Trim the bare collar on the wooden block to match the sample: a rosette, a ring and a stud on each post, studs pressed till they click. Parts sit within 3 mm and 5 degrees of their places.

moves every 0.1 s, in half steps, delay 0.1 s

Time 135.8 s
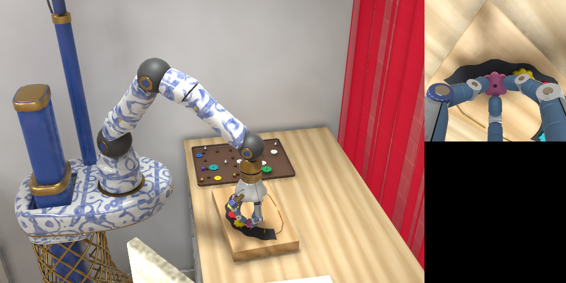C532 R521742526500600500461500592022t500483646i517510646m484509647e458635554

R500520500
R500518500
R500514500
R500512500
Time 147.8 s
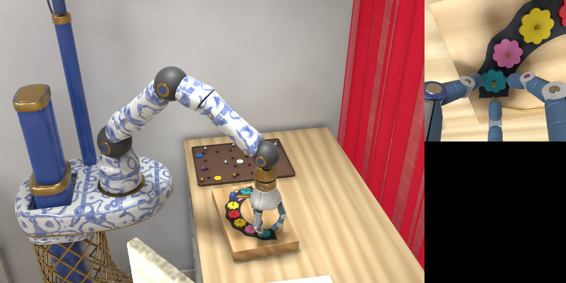C532 R531744521500600500552500586036t500474647i523513646m477513647e468642556

R497484579495498503500
R496494601492498502500
R495498608490498502500
R496500610493498503500
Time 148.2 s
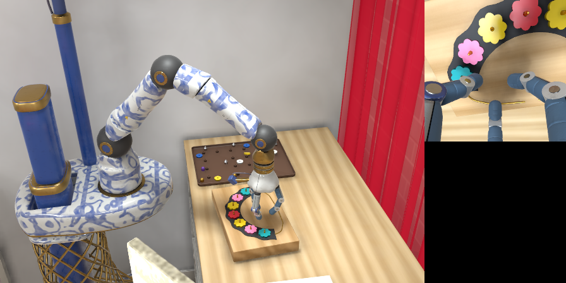C532 R530741540499600494550505586036t500474647i523513646m477513647e465635569

R496504610493498503500
R494504611493498503500
R495504613493498503500
R496506610493496503500
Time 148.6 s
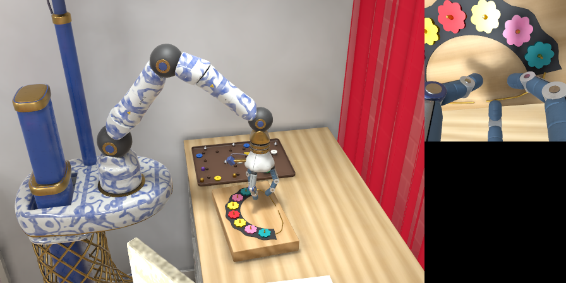C532 R530741561498599489549511586036t500474647i523513646m477513647e464634578

R496508610491496504500
R494508611492498502500
R494508611492498502500
R493508609493498503500
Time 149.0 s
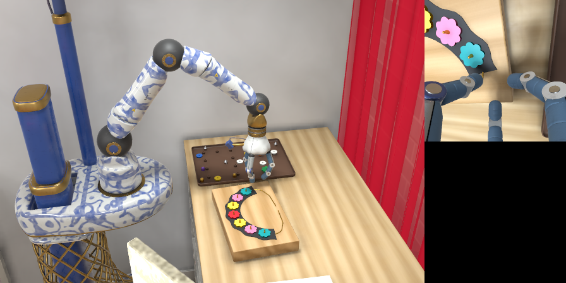C532 R529743588496598481547519586036t500474647i523513646m477513647e466635593

R495510608493498503500
R496510610493496503500
R496510610492496502500
R493512609492498502500
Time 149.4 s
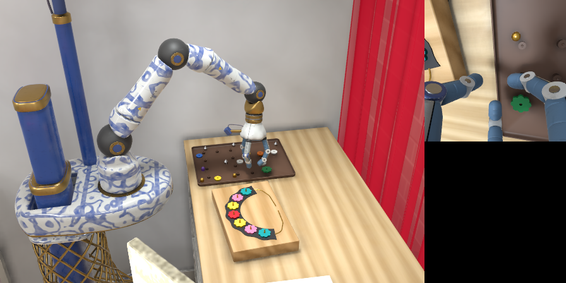C532 R529745609494597475545525586036t500474647i523513646m477513647e468639602

R493514609492498502500
R495516608493498503500
R497516598495498503500
R496514586494498501500
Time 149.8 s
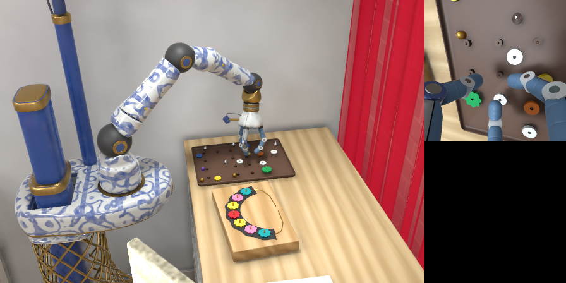C532 R528748636493594468543532585036t500474647i523513646m477513647e472651619

R495512566496498500500
R497510550496498502500
R499506527
hold
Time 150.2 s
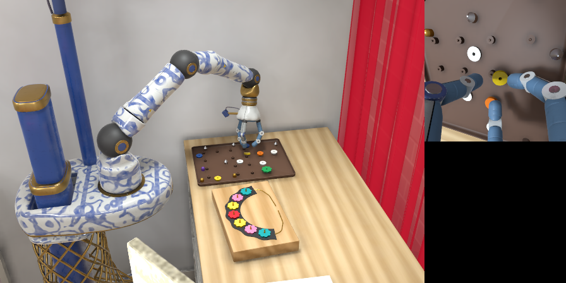C532 R527750649492593464541536584036t500474647i523513646m477513647e474659627

hold
hold
R501506497499500498500t500503500i498499500m502499500
R500512496t500505500i496498500m504498500
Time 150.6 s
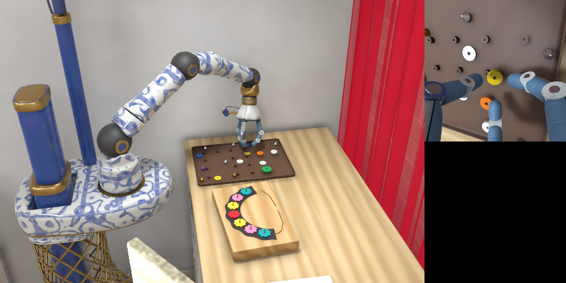C532 R528751650492593464541536584036t500474647i523513646m477513647e474659627

R500516496497500497500t500505500
R501516493t500505500i496498500m504497500
R499518494t500504500i496498500m504497500
R498520492t500502499i498499499m503498499
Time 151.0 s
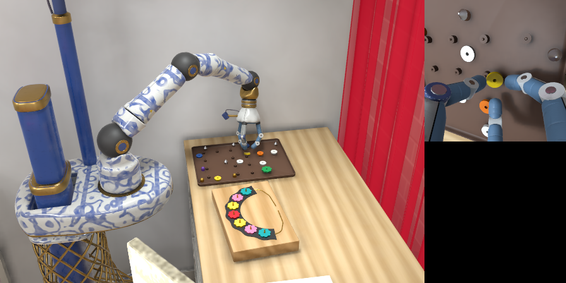C532 R528754648494592462542537583026t500480647i518511646m481511647e474660627

R499516494t500506498i493496497m507496497
R500508496t500501500i499500500m501500500
Rt500503499i496498499m504498499
Rt500505498i494497498m506497497
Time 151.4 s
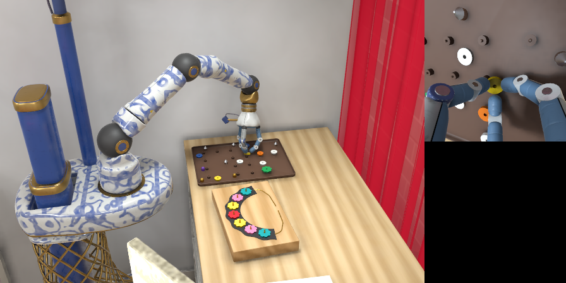C532 R528757647494592463542537583017t500484646i514508645m486508645e474660627

R500500500t500498501i501500501m499501501
hold
Rt500499502i502501503m498501503
Rt500504500i498499501m502499501
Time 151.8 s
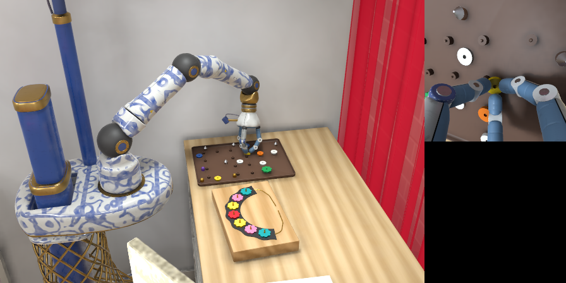C532 R528757647494593463542537583015t500484646i513508645m487508645e474660627

Rt500505500m504498500
Rt500505500i495497500m505497500
Rt500504500i496497500m504497500
Rt500505500i499500500m502499500
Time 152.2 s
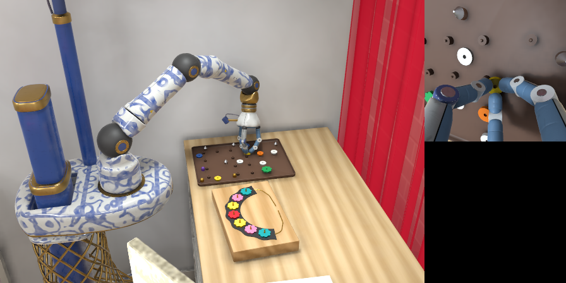C532 R528757647494593463542536583010t500488647i512507647m489507647e474660627

Rt500503498i496498497m504498497
Rt500506496i492495495m508495495
Rt500507496i490494494m510494494
Rt500507496
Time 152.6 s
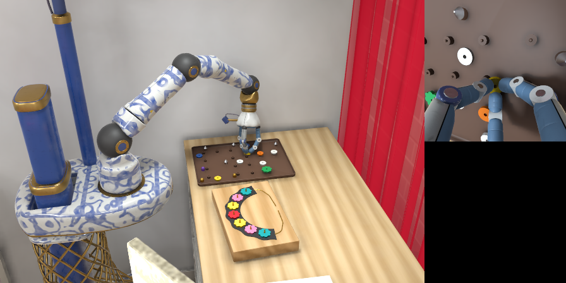C532 R528757647494593463542536583009t500488647i511507647m489506647e474660627

hold
hold
R499492503
R500482504
R502474504
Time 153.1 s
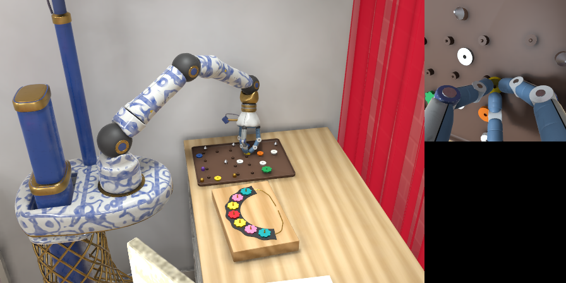C532 R528756648494593463542536583009t500488647i511507647m489506647e474660627

R500470496
R497464475504500498500
R495460452508500498500
R495456427511500499500
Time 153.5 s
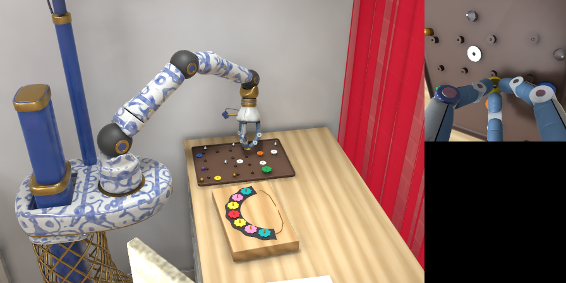C532 R528750646494593464542535584009t500488647i511507647m489506647e472655625

R494456412513500499500
R492460402514500498500
R490466399514500498500
R492474398513500499500
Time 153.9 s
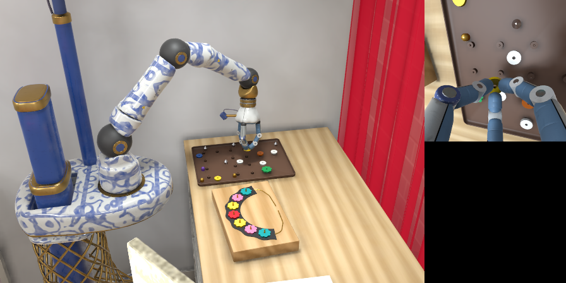C532 R526741628496596473542526587009t500488646i511507647m489506647e466640610

R492480398513500499500
R491484396513500500500
R491488394515500500500
R492492393514500498500
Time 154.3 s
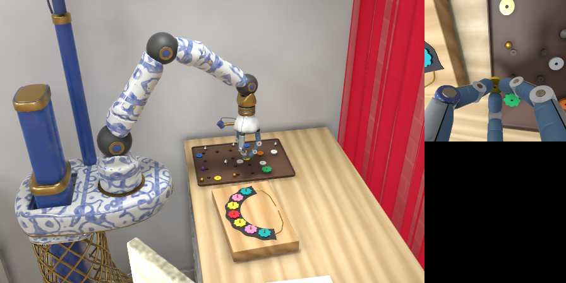C532 R523737602498599486542514589009t500488646i511507647m489506647e457630592

R493494395513500499500
R493496404511500499500
R494498417511500499500
R495498432508500498500
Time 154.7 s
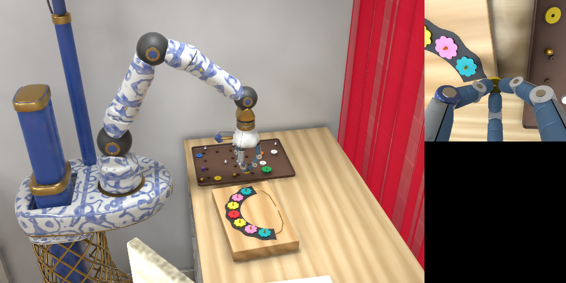C532 R521736583499600495543505590009t500488646i511507647m489506647e454627584

R496498449506500499500
R496500473
R498500492
hold
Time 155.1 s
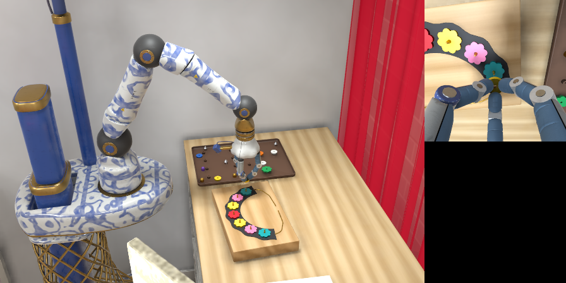C532 R520736572500600500542500591009t500488646i511507647m489506647e453627579

hold
R504518498
R506534499
R504534500e520510506
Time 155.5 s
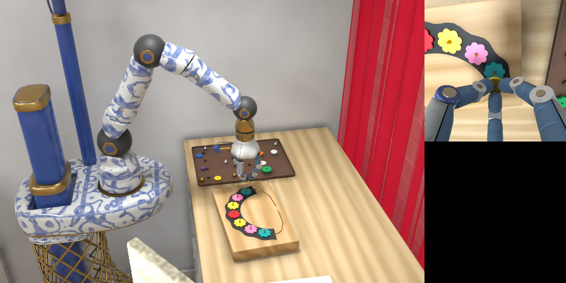C532 R520738572500600500542500591009t500488646i511507647m489506647e455628579

R500526500
R498520501
R500516500
R500516500
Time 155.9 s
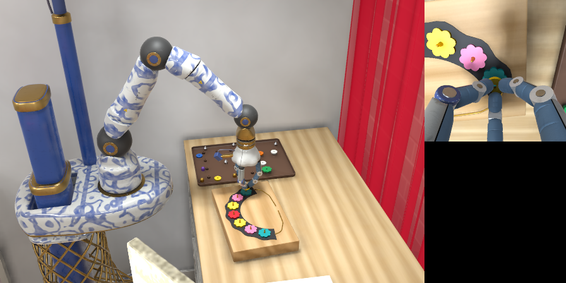C532 R521744572500600500542500591009t500488646i511507647m489506647e458630580

R500516500
R500510500
hold
hold
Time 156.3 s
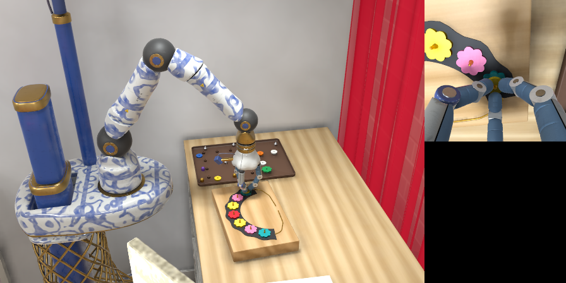C532 R521746572500600500542500591009t500488647i511507647m489506647e459630579

Rt500506497i491495495m509495495
Rt500501498i497498497m503499497
Rt500495500i503502499m497502499
Rt500493500i505503500m494504500
Rt500492501i506504501
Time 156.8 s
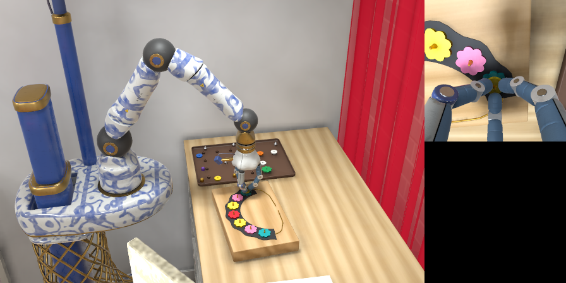C532 R521746572500600500542500591015t500484646i513508646m487507646e459630580

Rt500496501i504502501
Rt500499500
hold
R500490500
R500476500
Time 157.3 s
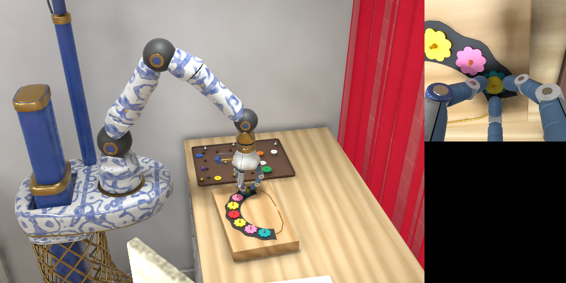C532 R521746572500600500542500591023t500481647i517510647m483510647e459630580

R506472513
R515478537
R528486564
R535494585
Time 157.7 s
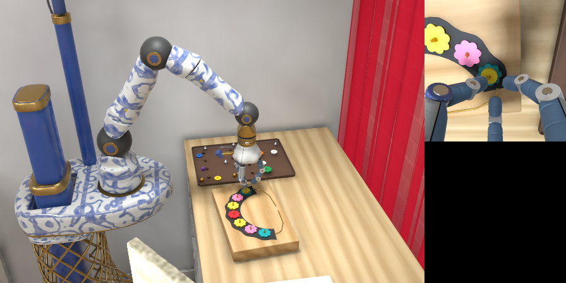C532 R523741578500600500543500591023t500481646i517510647m483510647e458630582

R540500596
R541504598
R542508600
R542508600502500499500
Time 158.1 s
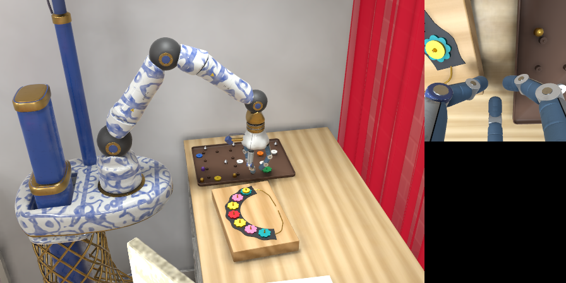C532 R531741596499600499542501591023t500481646i517510647m483510647e464633588

R541510598
R541512598
R542512600
R541514598
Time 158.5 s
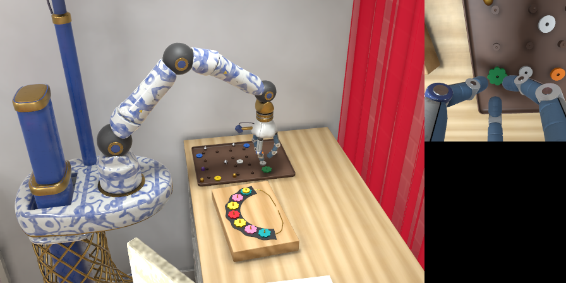C532 R541743617499600499543501591023t500481646i517510647m483510647e472642598

R539516592
R534516583
R529514568
R524512553
